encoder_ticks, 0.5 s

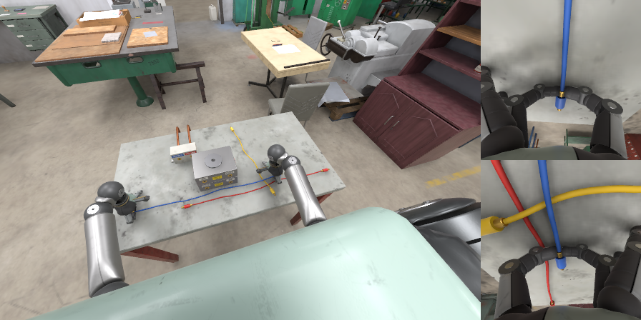R joints 5 8 7 89 -33 -93 24, 489 -324 1, 2 -16 -99, 100 3 1, 3, tips 0 -13 126, 23 101 130, 0 8 127, -23 94 136. L joints 8 11 16 84 -36 -90 18, 495 402 -1, 2 16 -99, -100 2 -2, 3, tips 0 13 127, 23 -102 129, 0 -8 128, -23 -95 136. Torso joints 921. Base. Camera 123 -20 777, 55 -16 -82, -28 -96 0
2108,2135,2123,3061,1670,985,2326,3,0,-13,126,23,101,130,0,8,127,-23,94,136,2134,2168,2225,3003,1639,1021,2254,3,0,13,127,23,-102,129,0,-8,128,-23,-95,136,921,0,0,2048

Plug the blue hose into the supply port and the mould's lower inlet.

2110,2117,2144,3091,1664,945,2310,0,0,3,117,23,93,137,0,-16,111,-23,82,143,2140,2149,2249,3031,1629,978,2239,0,0,-3,118,23,-94,136,0,17,110,-23,-86,141,921,0,0,2048
